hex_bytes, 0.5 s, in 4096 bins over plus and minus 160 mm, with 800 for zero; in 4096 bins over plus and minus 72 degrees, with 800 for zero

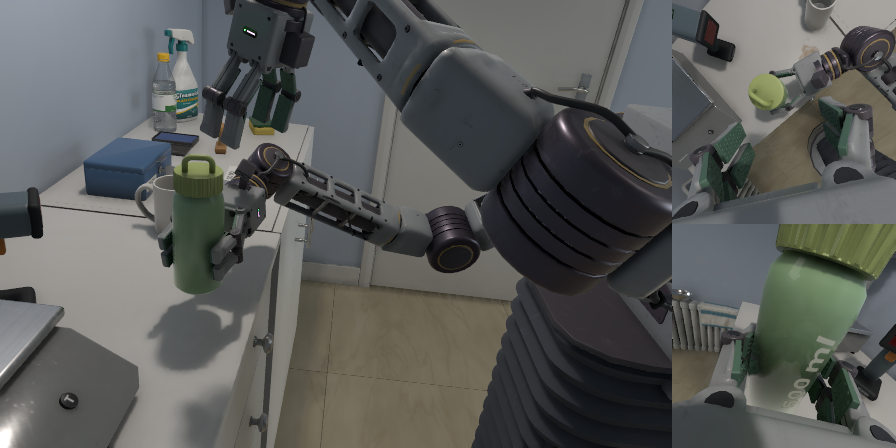R -155 373 662, -30 21 -93, -95 0 31, 66. L -90 189 665, -21 97 9, 46 2 89, 92. Camera 481, 4 42 91, 99 -10 0

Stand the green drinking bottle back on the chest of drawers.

6F5C1FA4469F80084687B60882C63B81E98C7462E7
